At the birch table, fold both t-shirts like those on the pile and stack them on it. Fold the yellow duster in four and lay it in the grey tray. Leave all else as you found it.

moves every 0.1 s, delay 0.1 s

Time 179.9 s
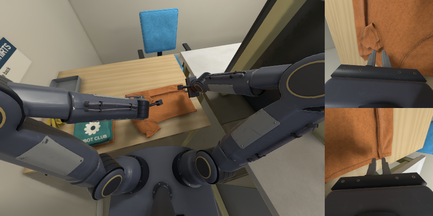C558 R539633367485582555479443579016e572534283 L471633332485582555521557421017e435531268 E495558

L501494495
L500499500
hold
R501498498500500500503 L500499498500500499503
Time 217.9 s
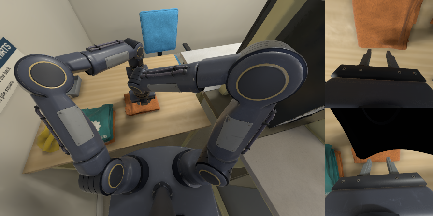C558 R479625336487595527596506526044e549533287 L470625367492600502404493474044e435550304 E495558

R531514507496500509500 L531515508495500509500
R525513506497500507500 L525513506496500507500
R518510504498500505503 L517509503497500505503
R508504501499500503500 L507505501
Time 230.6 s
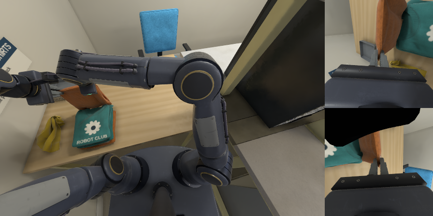C558 R419594334458578547480441578007e521540292 L388594325484581557521559422007e435533223 E495558

R508508474 L508508474e516504482
R508509474 L507509474
R508510474 L507510475
R507511475499500499500 L508511475499500499500
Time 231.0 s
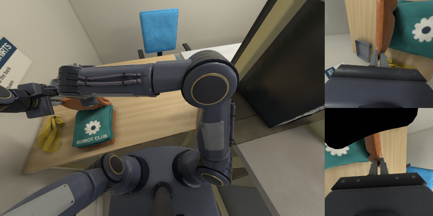C558 R422597325458578547480441578007e523538289 L390597316484581557521559422007e440534217 E495558

R507513475 L508513475498500499500
R507514477498500499500 L507514477
R507516477498499499500 L507515477498500500500
R507516478498499499500 L506516478498500500500
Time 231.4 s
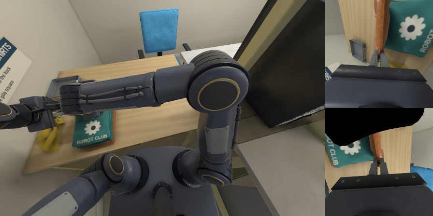C558 R424602315459579546479443579007e524536285 L393603306485582555521557421007e445537210 E495558

R507517478498500499500 L506517478498500499500
R507518478497500499500 L506518478497500499500
R506519479496500499500 L506518479496499499500e511502496
R506520480496500499500 L506519480496499499500e510501498
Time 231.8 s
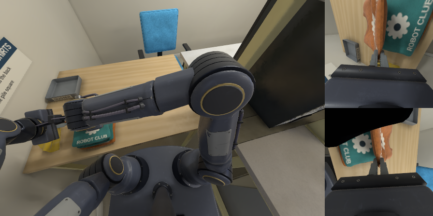C558 R427609307460581544478445581007e524535282 L395610297486584553521555419007e448540205 E495558

R506521481496500499500 L506521481496500499500e507501498
R506521481495500499500 L506522481495500499500
R506521483494500499500 L505521483494500498500
R505518486494500499500 L505517486494500498500
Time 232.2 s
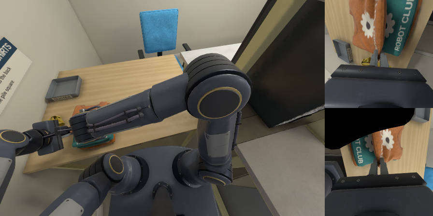C558 R429618299461584539478451584007e522535281 L397619289487587548522550416007e452540205 E495558

R503512491496499499500 L503512491496500499500
R502506495 L503506495
L502502498499499500500
hold
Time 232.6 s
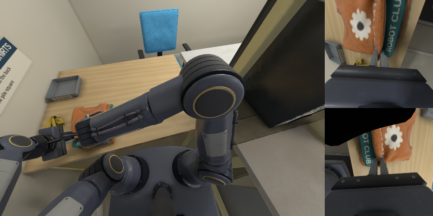C558 R430624294462586534476456587007e521536282 L399625285489590543523544413007e451540206 E495558

hold
hold
hold
R501500500 L500499500
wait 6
R502500499 L502500499
R502500498500501500507 L502500498500500500508
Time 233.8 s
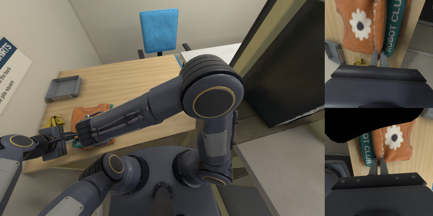C558 R430624294462586533476456587007e521536282 L399625285488590543523544413007e451539206 E495558

R502500497 L502500497
R502500498500500500516 L502500498500500500517
R502499499 L501499499
hold
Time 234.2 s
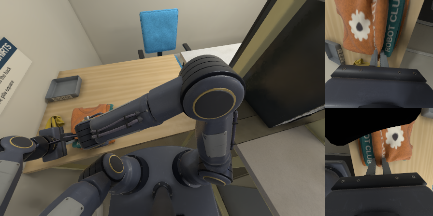C558 R430624294463586534477456587024e521536281 L399625284489590543523544413011e452540205 E495558

Le498502497
Le494505492
Le492507489
R501499499499500500500 L502498499499500500500
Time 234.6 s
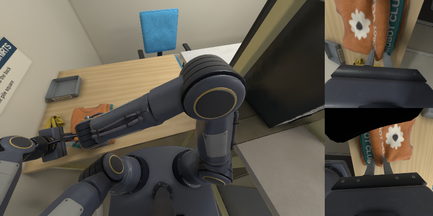C558 R430624294462586534477456587023e521536281 L399625284489590543523544413024e450541203 E495558

R501498498498500500500 L502498498498500500500
R503498495496500499500 L502498494496500499500
R504497490495500499500 L504498490494500499500
R504498487493500498500 L504497487493500498500
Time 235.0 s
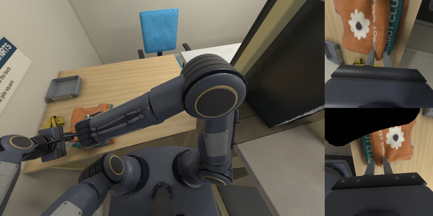C558 R431624293463588531477459588023e521536282 L399624283489591540524541412024e450541203 E495558

R504498486493500498500 L505498486493500498500
R504500488492500498500 L504499487493500498500
R505500487492500498500 L504499487492500498500
R505499488491500498500 L504499488491500498500
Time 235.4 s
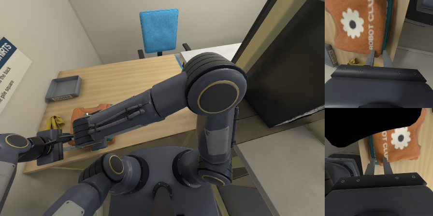C558 R432623287465591522476468592023e523536285 L401624278492595531525532409024e452541203 E495558

R504498488492499498500 L504498489492500498500
R503496490493500498500 L504496490493500498500
R503494491493500498500 L503495491493500498500
R502490493493500498500 L503490493493500499500
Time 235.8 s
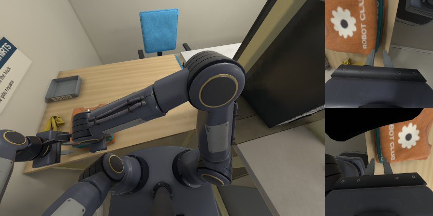C558 R434623283468594512475480595023e523537287 L402623273495598520526521406024e453540205 E495558

R502485496494500499500 L502485496494500499500
R502479497495500499500 L502478498495500499500
R502474499496500499500 L501474499495500498500
R501480500497500499500 L501480500
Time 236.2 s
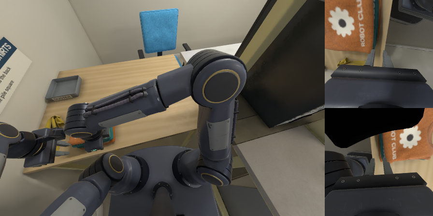C558 R434617281470595504474488596023e525537290 L403617271496599511526512404024e453539206 E495558

hold
R501498500 L501498500
hold
R501499500500500500503 L501499500500500500503
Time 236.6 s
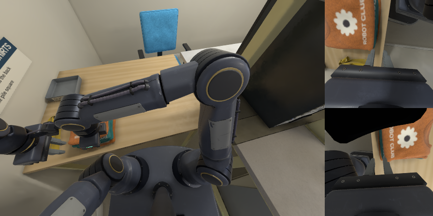C558 R434612281471596501474491596023e526537290 L403612271498600509526509404024e452539206 E495558

R508498504500502499500 L494500500499497500500
R517495509501505497505 L485499499498494500505
R529490516501509495500 L475499499497489499500
R539488520502513494508 L467499500497485499504
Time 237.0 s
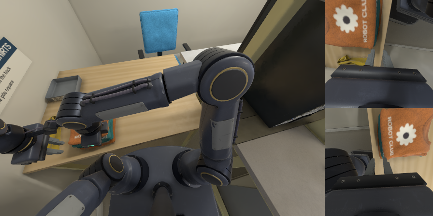C558 R437611282473596502477491597023e529536290 L400612271498600507530508405028e451538209 E495558

R545488524502515493500e530492495 L465499501496482498500
R547491524502515492500 L467499501496482498500
R546494525501513492500 L473500502497484499500
R545497524500510494500 L477500502498487500500
